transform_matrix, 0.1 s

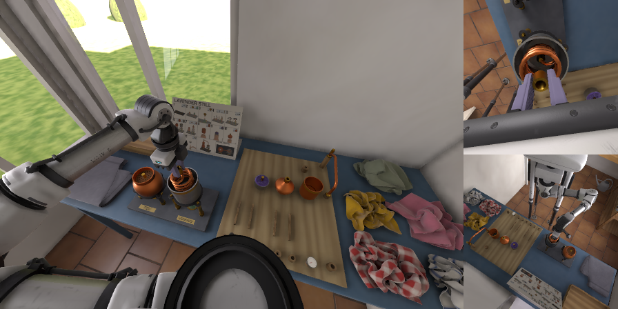R 562 188 280, 0 0 -100, 97 -24 0, 22. Base. Camera 249 2 702, 68 2 -74, 3 -100 0
matrix: 0.236 0.972 0.000 0.562 0.972 -0.236 0.002 0.188 0.002 0.000 -1.000 0.280; gripper: 0.022
base: 0.000 0.000 0.000

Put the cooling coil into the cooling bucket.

matrix: 0.226 0.974 0.001 0.562 0.974 -0.226 0.002 0.188 0.002 0.000 -1.000 0.269; gripper: 0.000
